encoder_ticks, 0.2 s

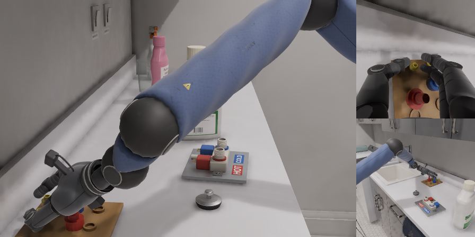R joints 124 1 -127 87 -64 -23 -103, 1021 44 49, 83 -21 -53, -3 -95 32, 25, tips 0 -25 176, 15 23 178, -15 23 178. Torso joints 494. Base. Camera 506 693 469, 31 -90 -29, -94 -33 0
3456,2063,601,3042,1316,1790,872,25,0,-25,176,15,23,178,-15,23,178,494,0,0,2048

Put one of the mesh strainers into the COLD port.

3451,2062,599,3044,1317,1785,875,25,0,-24,176,15,23,178,-15,23,178,494,0,0,2048
